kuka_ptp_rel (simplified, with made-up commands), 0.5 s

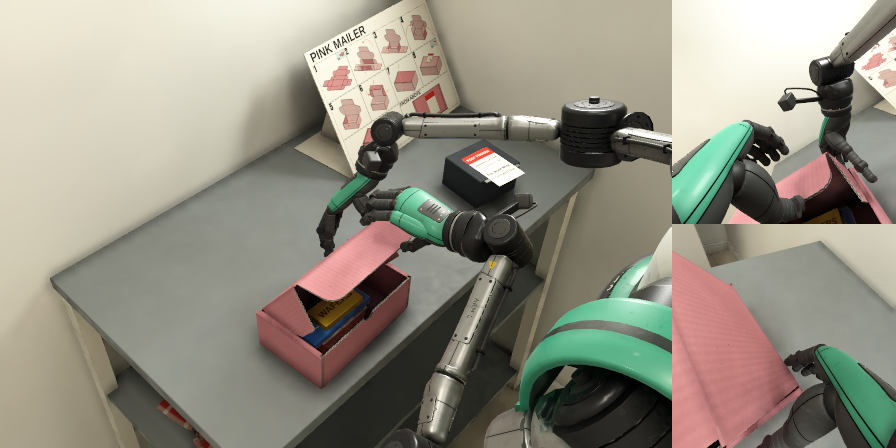R joints 67 25 -76 51 93 -64 -5, 558 -110 99, -46 13 -88, 78 53 -33, 96, tips 15 -12 123, 21 106 124, 4 107 125, -13 107 122, -28 103 103. L joints 32 12 -66 116 -31 -88 64, 450 -58 240, 56 0 -83, -83 -1 -56, 54, tips 15 -13 124, 21 -81 125, 4 -81 125, -12 -81 122, -27 -84 109. Torso joints 405. Base. Camera -7 618 983, 48 -57 -67, -76 -65 0

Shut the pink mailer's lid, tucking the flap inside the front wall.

R: PTP_REL {A1 -0.01, A2 0.23, A3 -0.07, A4 0.58, A5 -0.13, A6 0.07, A7 0.39}
L: PTP_REL {A1 6.55, A2 -8.99, A3 14.39, A4 -14.72, A5 24.27, A6 -5.72, A7 -12.85}
